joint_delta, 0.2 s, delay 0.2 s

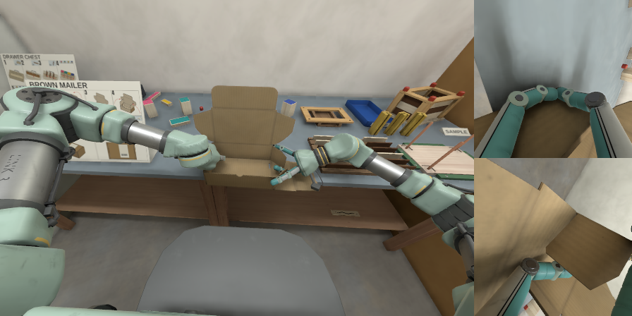R joints 61 51 -66 99 -80 66 102, 489 -115 14, 1 83 -55, 0 55 83, 142, tips 0 22 125, 90 61 130, -98 51 128. L joints 102 32 -115 124 -160 88 109, 536 126 21, 64 0 -77, 66 51 55, 7, tips 0 13 145, 7 4 141, -13 -4 141. Torso joints 207. Base. Head 3 45. Camera 100 4 466, 71 4 -70, 5 -100 0

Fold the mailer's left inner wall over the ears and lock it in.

R488499502499508493492498t500496502i501500500m503499502 L533505529493605495443510t500508500i508494501m494496501 B500500499 E499500
